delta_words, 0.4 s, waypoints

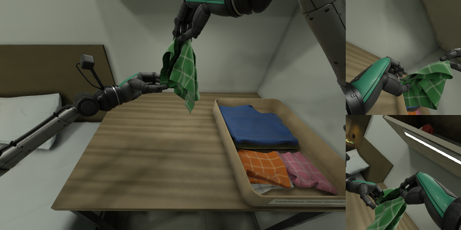R 25 80 387, -36 86 36, -49 -50 72, 0, tips 19 52 120, 24 62 127, 4 47 122, -12 49 122, -27 50 109. L -30 202 392, 100 7 3, 3 -1 -100, 29, tips 15 -25 124, 21 -69 125, 4 -69 125, -13 -69 122, -27 -72 109. Base. Head 0 32. Camera 1284, 0 65 76, 100 0 0

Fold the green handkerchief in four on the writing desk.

R left 1 tipaway 0t501522486i495473489m500498499r500500500l500501500 L tipleft 1 close 16t501484497i499508499m500505499r500502500l500502500 B500500500
